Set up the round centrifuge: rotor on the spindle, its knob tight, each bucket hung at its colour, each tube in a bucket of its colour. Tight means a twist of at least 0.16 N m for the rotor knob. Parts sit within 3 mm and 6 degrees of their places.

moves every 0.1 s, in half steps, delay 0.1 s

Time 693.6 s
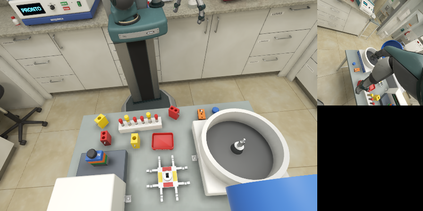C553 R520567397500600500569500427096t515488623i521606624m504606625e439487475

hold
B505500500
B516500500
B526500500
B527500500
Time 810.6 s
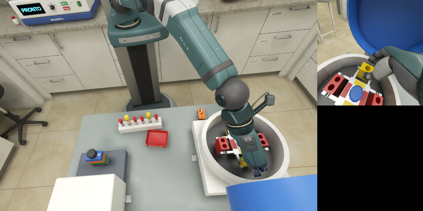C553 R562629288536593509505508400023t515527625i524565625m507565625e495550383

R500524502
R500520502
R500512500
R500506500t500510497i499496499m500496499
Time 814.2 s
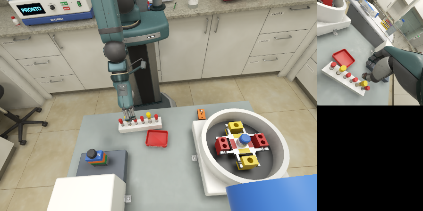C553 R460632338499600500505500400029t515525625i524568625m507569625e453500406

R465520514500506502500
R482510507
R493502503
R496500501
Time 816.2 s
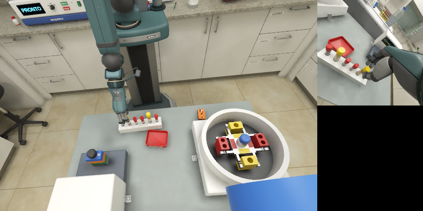C553 R453642341497600500501500400020t515530624i524564625m507564625e451506398

Rt500504500i500496500m500495500
Rt500504500i500496500m500495500
Rt500499500i500496500m499500500
R500496500i500495500m500501500
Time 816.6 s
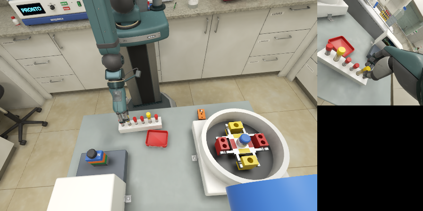C553 R453642341497600500501500400013t516532625i524560625m507560626e451506398

R500474500t500504499i500499500m500498499
R500446500t500509498i499500499m500496499
R500428502t500507498m500497499
R500416502t500505499
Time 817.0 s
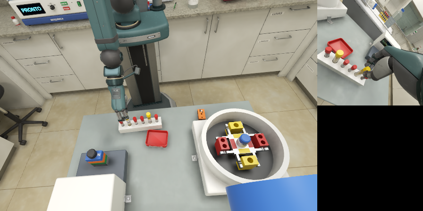C553 R453635341497600500501500400012t515533624i524560625m506560625e451500407

R500400498i500498499
R506386499m500497499
R531388508500492500500t500505499
R561404513502484500500t501506499i500498500m500496499
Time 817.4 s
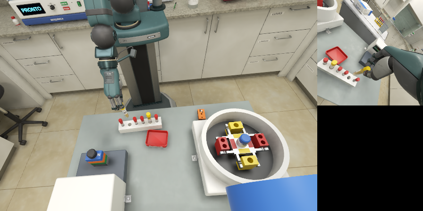C553 R455612341498600500502500400012t515533624i524560625m507560625e452490428

R590432518502476500500t501507498i499497500
R612458522500472500500
R622470520500470500500i499497499
R627474515500468498500t500506498
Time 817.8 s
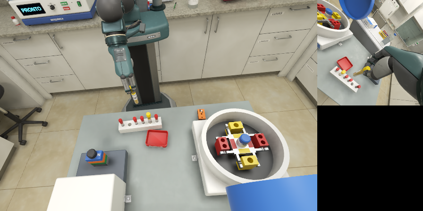C553 R474598345497600499521500402011t516534624i524560626m507560626e455487438

R630476503500470498500
R628474488502472498500
R625474470502476500500
R622476457500480498500
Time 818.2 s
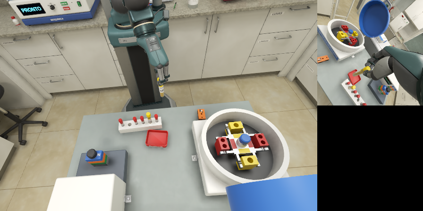C553 R500592344497600500541501409011t516534624i523559625m507560626e461488434

R617478446498484498500
R613480439498486498500
R610490441500486500500
R605504448500488500500
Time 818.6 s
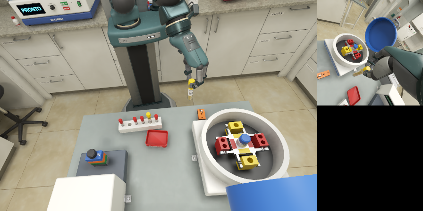C553 R524587332497600499552501414011t516534624i523559625m507560626e471494421

R597518460498490498500
R587530471498490498500
R581540480498490500500
R576548483498490500500
